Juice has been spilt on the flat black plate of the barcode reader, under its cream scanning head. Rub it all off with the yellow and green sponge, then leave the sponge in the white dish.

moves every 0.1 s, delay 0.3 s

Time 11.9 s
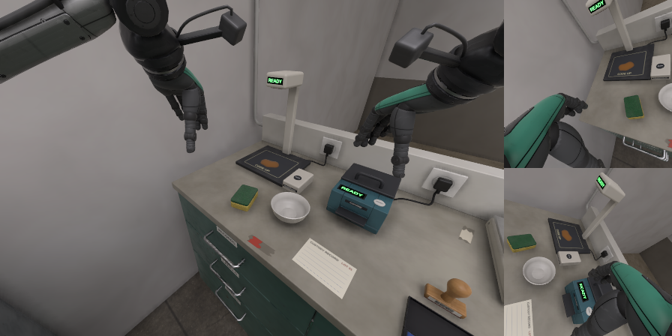C532 R560543332500600500494500600096t515488623i521606624m504606625r487607622l472604602e617503243 L472538344499600499505499400096t515512623i521394624m504394625r487393622l472396602e403523282

hold
R501500500
R503499500
R508498500500501502500
R514497501500502503500e506507492
R520497501501503504500e507509489
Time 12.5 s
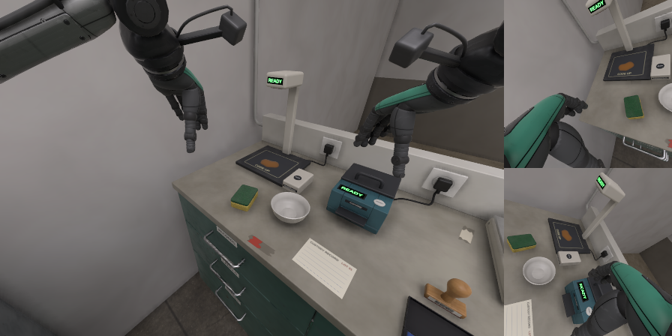C532 R560543332500600499494501600096t515488623i521606624m504606625r487607622l472604602e618503243 L471538344499600499505499400096t515512623i521394624m504394625r487393622l472396602e403523282

R524498501501503505500e508512488
R527499501500502506500e510517488
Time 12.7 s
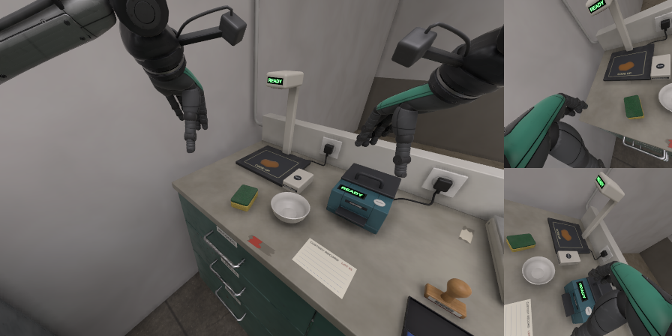C532 R563542333498600499496500600096t515488623i521606624m504606625r487607622l472604602e619505242 L471538344499600499505499400096t515512623i521394624m504394625r487393622l472396602e403523282

R528501501500502508500e511520488
R528503501500501509500e511524489
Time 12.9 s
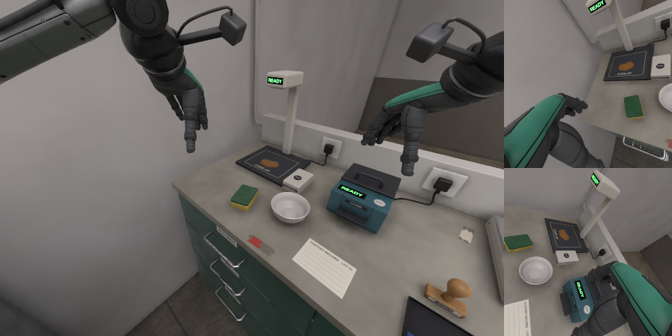C532 R567542333495600500498499600096t515488623i521606624m504606625r487607622l472604602e620507240 L471538344499600499505499400096t515512623i521394624m504394625r487393622l472396602e403523282

R526506501500500510500e511528491
R522510502500498510500e510531495
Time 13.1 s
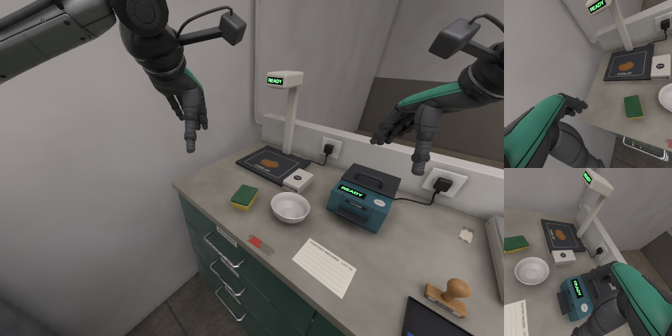C532 R573542333489599500499500600096t515488623i521606624m504606625r487607622l472604602e623511237 L471538344499600499505499400096t515512623i521394624m504394625r487393622l472396602e403523282

R516512504501496511500e509533498
R509514506501494511500e507533504
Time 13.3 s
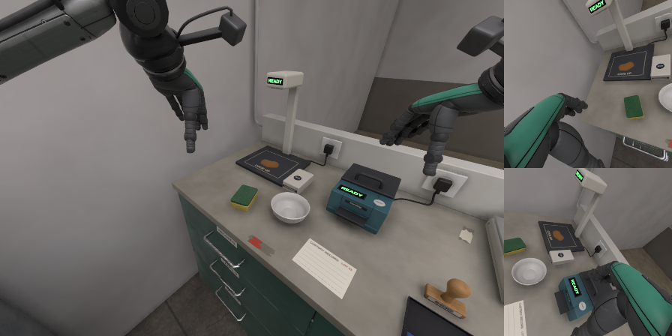C532 R577543333484599501499499600096t515488623i521606624m504606625r487607622l472604602e625517235 L471538344499600499505500400096t515512623i521394624m504394625r487393622l472396602e403523282

R501516508501491511500e505534510
R493516511501489511500e503533516
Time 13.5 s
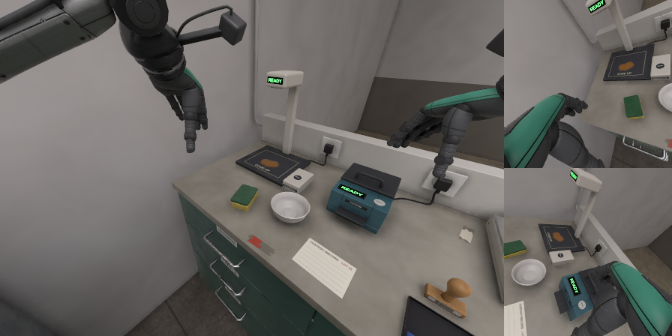C532 R581545334475597501497499600096t515488623i521606624m504606625r487607622l472604602e627524235 L471538344499600499505499400096t515512623i521394624m504394625r487393622l472396602e403523282

R483516513501487510500e501533521
R475515514502486508500e498529526
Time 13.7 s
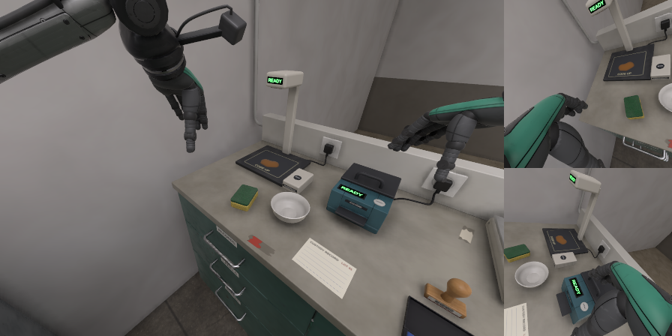C532 R582548336467594499491498600096t515488623i521606624m504606625r487607622l472604602e628531236 L471538344499600500505500400096t515512623i521394624m504394625r487393622l472396602e403523282

R468512514503484506500e495522528
R462510514503483505500e492516532
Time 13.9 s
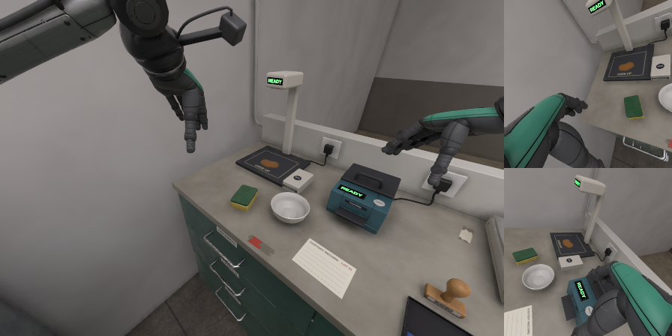C532 R579551338462592498485496599096t515488623i521606624m504606625r487607622l472604602e628537241 L471538344499600499505500400096t515512623i521394624m504394625r487393622l472396602e403523282

R459506514503482503500e490508534
R457504512504483501500e489504532
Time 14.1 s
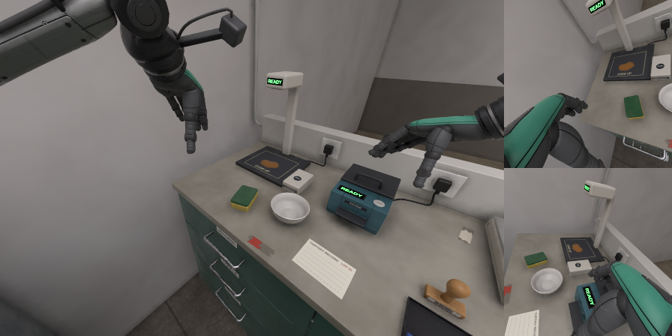C532 R572554341456590494472493596096t515488623i521606624m504606625r487607622l472604602e627542246 L471538344499600499505499400096t515512623i521394624m504394625r487393622l472396602e403523282

R458502510505483499500e487500533
R460501508505484497500e487495530
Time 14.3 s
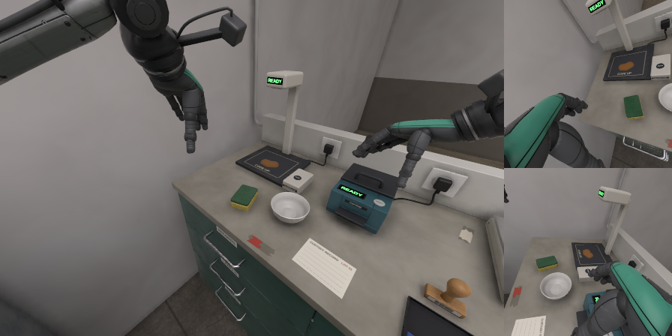C532 R566556343455589491464491593096t515488623i521606624m504606625r487607622l472604602e625544253 L471538344499600499505500400096t515512623i521394624m504394625r487393622l472396602e403523282

R463499507505485496500e487492527
R467499505505487496500e487490524
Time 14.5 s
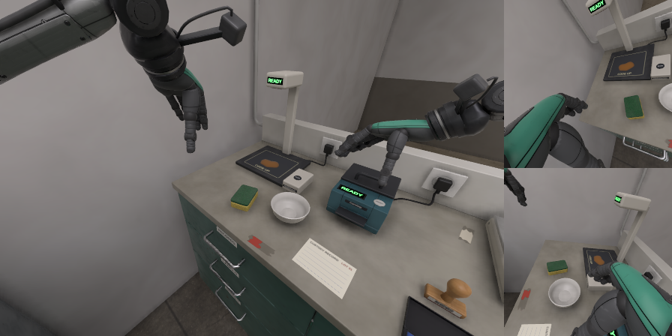C532 R557556345456589488453488587096t515488623i521606624m504606625r487607622l472604602e622545260 L471538344499600499505499400096t515512623i521394624m504394625r487393622l472396602e403523282

R471498503504489496500e488490520
R477498502504491496500e490489516
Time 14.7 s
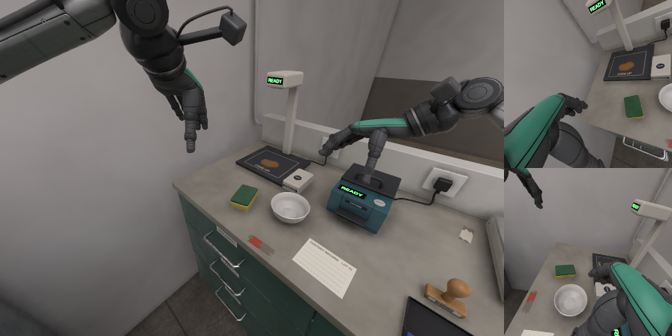C532 R548556347461591486440487579096t515488623i521606624m504606625r487607622l472604602e620543265 L472538344499600499505499400096t515512623i521394624m504394625r487393622l472396602e403523282

R482499502503493496500e492490512
R487499502503494496500e493492510
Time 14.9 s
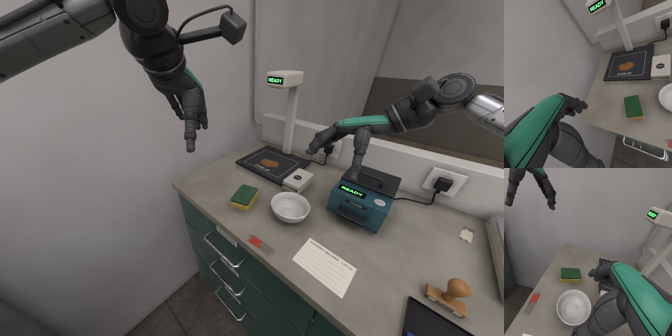C532 R543557348464592485435486575096t515488623i521606624m504606625r487607622l472604602e617541270 L472538344499600499505499400096t515512623i521394624m504394625r487393622l472396602e403523282

R491499501502496497500e496494505
R495499500
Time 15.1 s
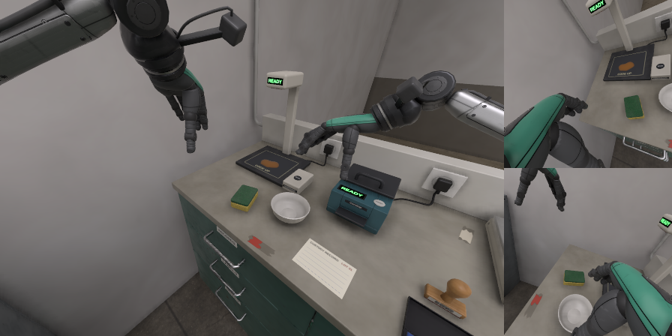C532 R539556348468593486430487570096t515488623i521606624m504606625r487607622l472604602e615539273 L471538344499600499505499400096t515512623i521394624m504394625r487393622l472396602e403523282

hold
hold
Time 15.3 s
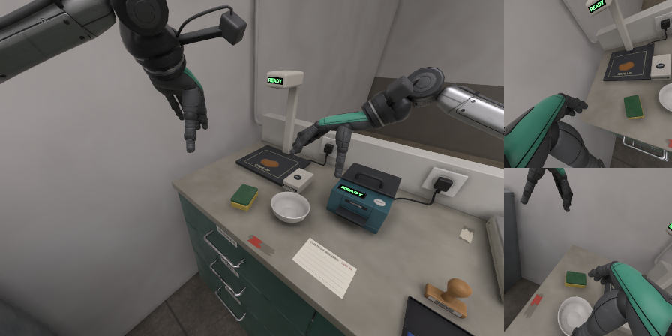C532 R536556348471595486427488567096t515488623i521606624m504606625r487607622l472604602e614537274 L471538344499600499505499400096t515512623i521394624m504394625r487393622l472396602e403523282

hold
Rt501502500i500505498m500505499r500504499l499502499
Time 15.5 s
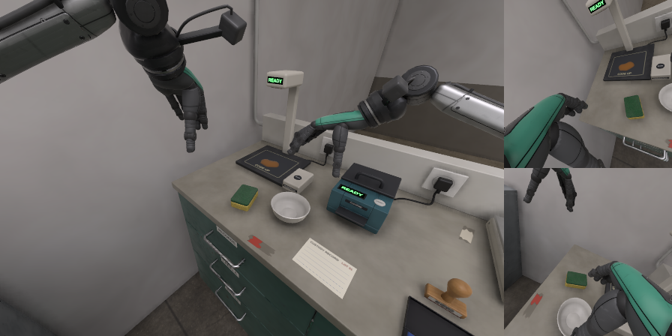C532 R536556349471595486426488567096t515488623i521606624m504606625r487607622l472604602e614537274 L471538344499600499505499400096t515512623i521394624m504394625r487393622l472396602e403523282

Rt499513502i501509496m500512498r499511496l497506496
Rt498524503i501509496r499511496
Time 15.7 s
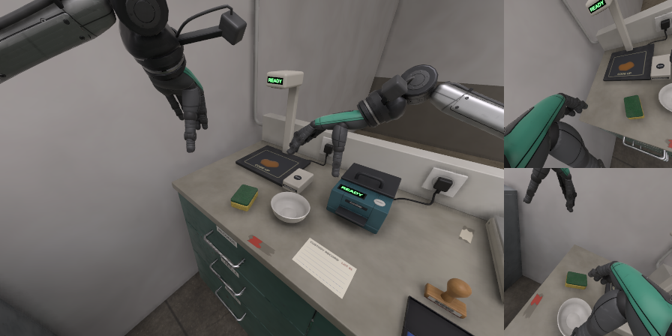C532 R536556349471595486426488567096t515488623i521606624m504606625r487607622l472604602e614537274 L471538344499600499505499400096t515512623i521394624m504394625r487393622l472396602e403523282

Rt499527501i501508496m500509498
Rt501523499
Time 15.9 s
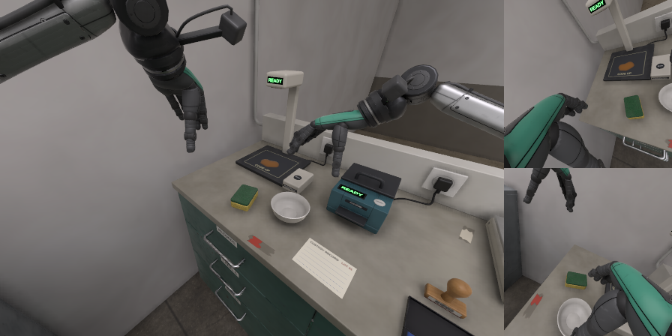C532 R536556348471595486427488567096t515492624i521609623m504611625r487611621l471606601e614537274 L471538344499600499505499400096t515512623i521394624m504394625r487393622l472396602e403523282

hold
hold
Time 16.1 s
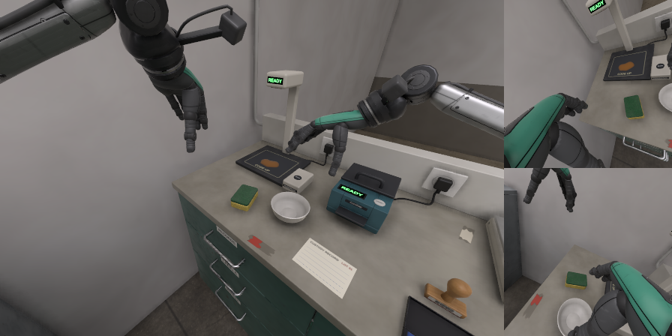C532 R536556348471595486427488567092t514509626i522613621m504618623r487618618l469609600e614537274 L471538344499600499505499400096t515512623i521394624m504394625r487393622l472396602e403523282

hold
hold
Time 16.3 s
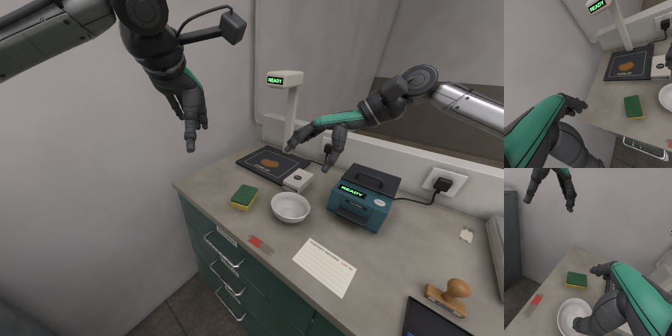C532 R536556348471595486427488567082t515520624i522614621m504620623r487618618l469609599e614537274 L471538344499600499505499400096t515512623i521394624m504394625r487393622l472396602e403523282

Rl500501499
hold
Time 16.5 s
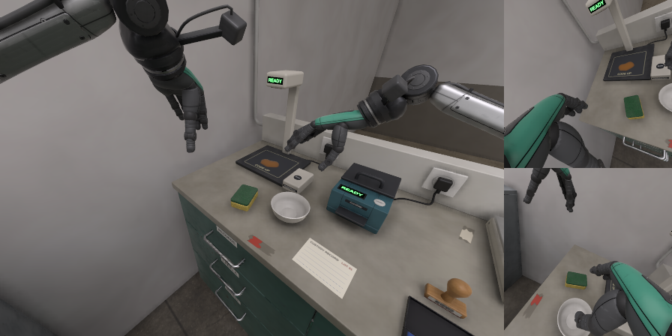C532 R536556348471595486427488567080t515522624i522614621m504620623r487618618l469609599e614537274 L471538344499600499505499400096t515512623i521394624m504394625r487393622l472396602e403523282

hold
R489506507500497501500
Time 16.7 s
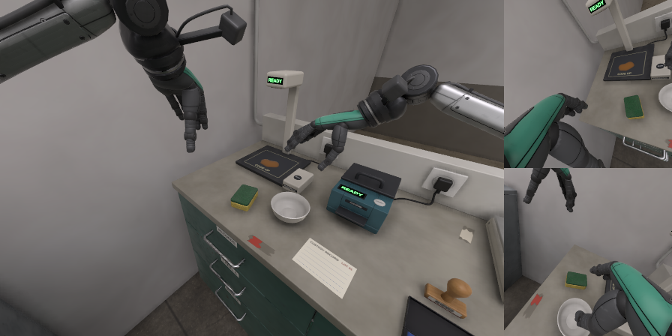C532 R536556348471595486427488567080t515522624i522614621m504620623r487618618l469609599e614537274 L471538344499600499505499400096t515512623i521394624m504394625r487393622l472396602e403523282

R478513514500494503500
R466521522500491504500
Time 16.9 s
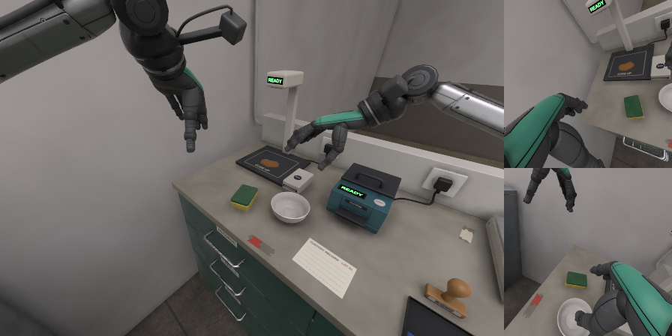C532 R536556348471595486427488567080t515522624i522614621m504620623r487618618l470607600e614537274 L471538344499600499505499400096t515512623i521394624m504394625r487393622l472396602e403523282

R462524526500489504500
R458527528500488504500
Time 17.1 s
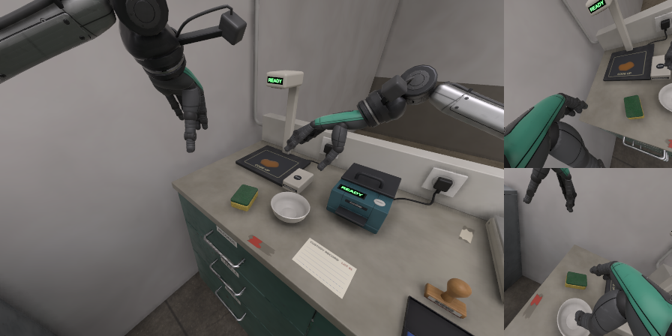C532 R533557350471595485425487565080t515522624i522614621m504620623r487618618l470607600e611538278 L471538344499600500505500400096t515512623i521394624m504394625r487393622l472396602e403523282

R457526529500488505500e455512532
R457526529501489505500 L500499499
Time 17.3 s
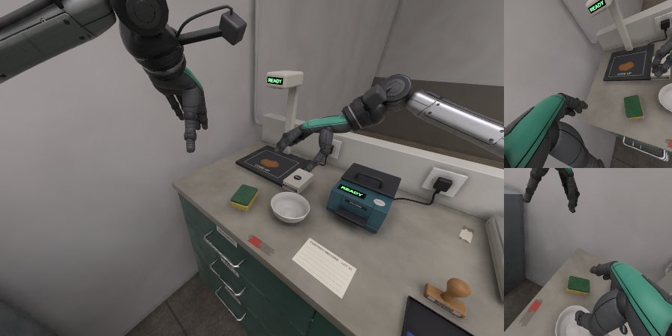C532 R526562355469594483421485560080t515522624i522614621m504620623r487618618l470607600e605541284 L471538344499600499505500400096t515512623i521394624m504394625r487393622l472396602e403523282

R459524528501490505500
R464522524500491504500
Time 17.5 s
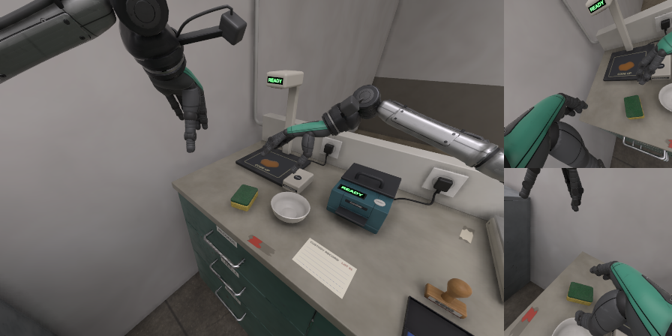C532 R518567360468593480417483553080t515522624i522614621m504620623r487618618l470607600e595544291 L471538344499600499505499400096t515512623i521394624m504394625r487393622l472396602e403523282

R471518519500492503500
R483510511501496502500
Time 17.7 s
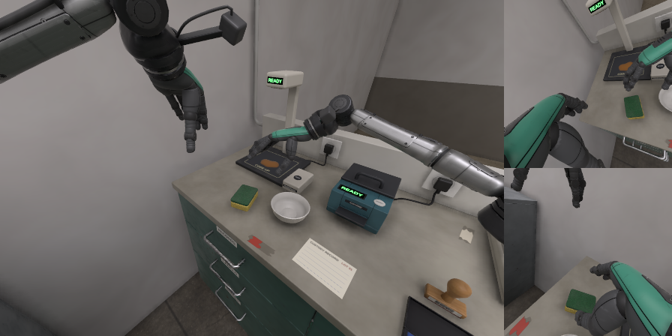C532 R509572366466591477414479546080t515522624i522614620m504620623r487618618l470607600e584546297 L472538344499600500505500400096t515512623i521394624m504394625r487393622l472396602e403523282

R494504504501499501500
R501499501
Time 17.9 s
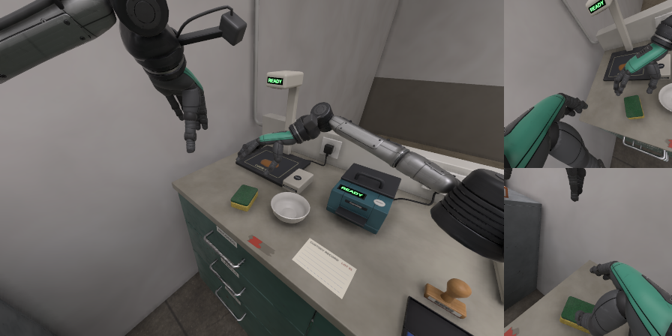C532 R501577371465590474411477539080t515522624i522614620m504620623r487618618l470607600e573547301 L472538344499600499505499400096t515512623i521394624m504394625r487393622l472396602e403523281

hold
R500499500
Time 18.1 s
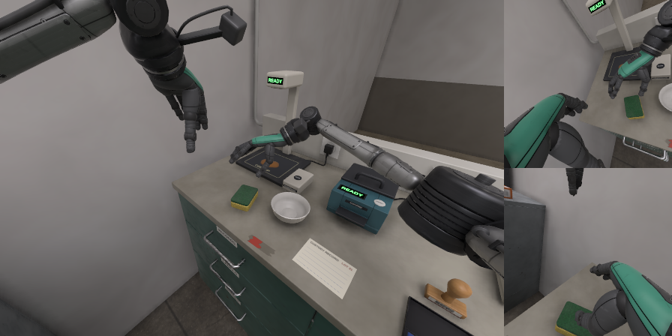C532 R499579372465590474411476538080t515522624i522615620m504620623r487618618l470608600e570547301 L472538344499600499505499400096t515512623i521394624m504394625r487393622l472396602e404523281

hold
R500500500 L500501500
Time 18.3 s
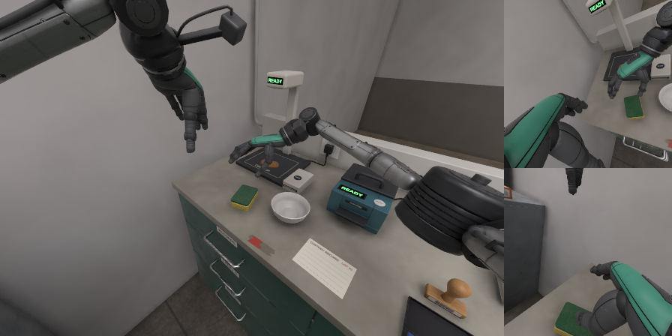C532 R499579372465590474411476538080t515522624i522615620m504620623r487618618l470608600e570547302 L471538344499600499505500400096t515512623i521394624m504394625r487393622l472396602e403523282

R500506500e499514501 L500506501e503516506
R500516500e497533502 L500515501e505535514
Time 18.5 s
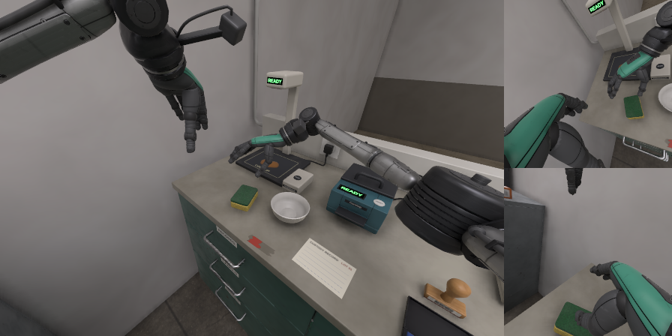C532 R499578372465590474411476538080t515522624i522615620m504620623r487618618l470608600e570547301 L472538344499600499505499400096t515512623i521394624m504394625r487393622l472396602e403523282

R499527500499500500500e496548503 L500525502499500500500e507549518
R500529502499500500500e496549504 L499528503e507550517
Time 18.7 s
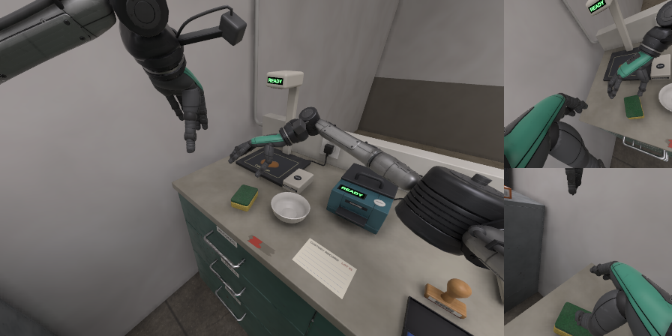C532 R499578372465590475411476538080t515522624i522615620m504620623r487618618l470608600e570548302 L472538344499600500505500400096t515512623i521394624m504394625r487393622l472396602e403524282

R500526501e498545504 L500526502e507545515
R500522500e499541504 L500522500e507540514
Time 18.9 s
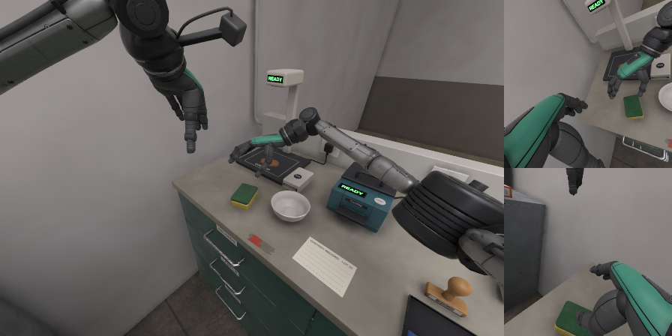C533 R499580371465590474411476538080t515522624i522615620m504620623r487618618l470608600e569555301 L472539343499600499505499400096t515512623i521394624m504394625r487393622l472396602e405531285

R500518499e499538505 L500519498e507537514
R500518498e498539505 L500519498e508538514
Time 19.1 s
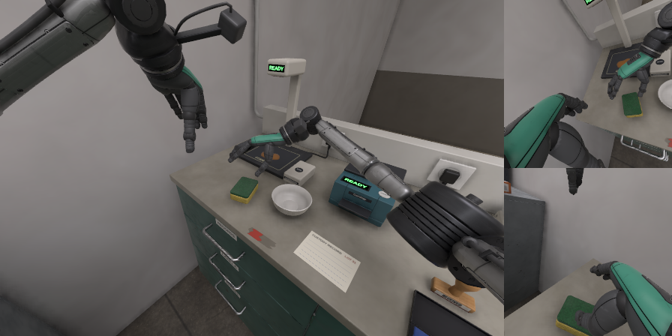C534 R499581369464590474411476538080t515522624i522615620m504620623r487618618l470608600e569559298 L472540341499600499505499400096t515512623i521394624m504394625r487393622l472396602e406535285

R500514499e497538505 L500515498e509534514
Re496534505 L500508498e507522512
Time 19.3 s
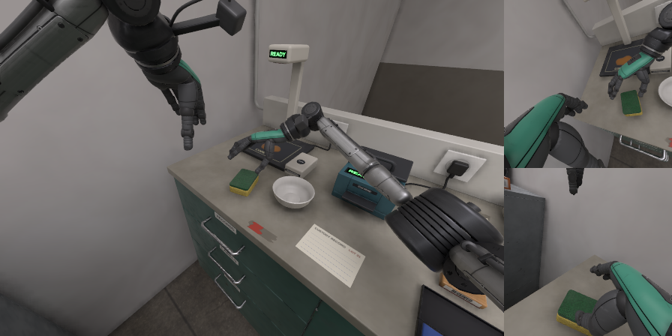C536 R499579365465590474411476538080t515522624i522615620m504620623r487618618l470608600e569560296 L472538337499600499505499400096t515512623i521394624m504394625r487393622l472396602e407536284

R500499499501500500500 L500500497
hold
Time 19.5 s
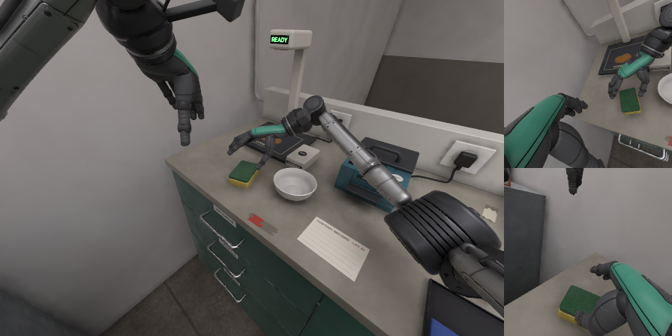C538 R500577362465590474411476538080t515522624i522615620m504620623r487618618l470608600e568563294 L472536334499600499505499400096t515512623i521394624m504394625r487393622l472396602e409538284

L500496498501500500500
hold
